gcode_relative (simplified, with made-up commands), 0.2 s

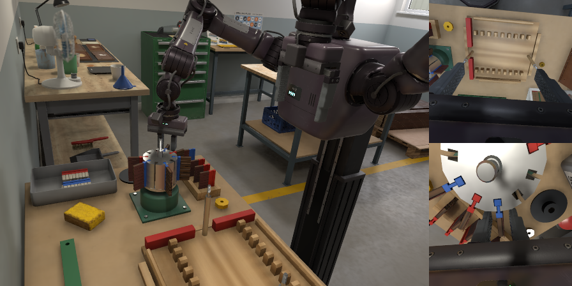R 499 -153 142, 0 0 -100, 81 -59 0, 26. L 375 239 424, 0 0 -100, 0 100 0, 110. Base. Camera 812 688 609, -45 -79 -43, -89 46 9

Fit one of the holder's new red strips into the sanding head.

T1 G91 G1 X-0.2 Y0.2 Z9.2
